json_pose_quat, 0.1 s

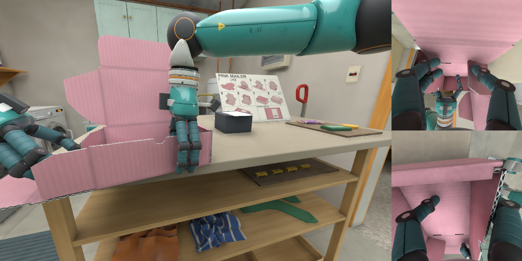R 482 -47 19, 0 9 -100, -98 -18 -2, 68, tips 0 -42 146, 12 43 147, -12 43 146. L 474 144 31, 15 -69 -71, 98 21 0, 57, tips 0 38 146, 12 -38 147, -12 -35 147. Base. Head -13 15. Camera 191 -20 152, 95 -21 -25, -22 -98 0
{"right": {"position": [0.482, -0.047, 0.019], "rotation": [0.036, -0.766, 0.641, 0.029], "gripper": 0.068, "thumb": [0.000, -0.042, 0.146], "index": [0.012, 0.043, 0.147], "middle": [-0.012, 0.043, 0.146]}, "left": {"position": [0.474, 0.144, 0.031], "rotation": [0.295, 0.583, 0.719, -0.238], "gripper": 0.057, "thumb": [0.000, 0.038, 0.146], "index": [0.012, -0.038, 0.147], "middle": [-0.012, -0.035, 0.147]}, "base": [0.000, 0.000, 0.000], "head": [-0.219, 0.253]}

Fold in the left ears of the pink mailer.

{"right": {"position": [0.481, -0.048, 0.000], "rotation": [0.013, -0.767, 0.640, 0.049], "gripper": 0.079, "thumb": [0.000, -0.054, 0.147], "index": [0.012, 0.043, 0.146], "middle": [-0.012, 0.043, 0.147]}, "left": {"position": [0.475, 0.107, 0.029], "rotation": [0.293, 0.583, 0.718, -0.241], "gripper": 0.054, "thumb": [0.000, 0.036, 0.146], "index": [0.012, -0.036, 0.147]}}
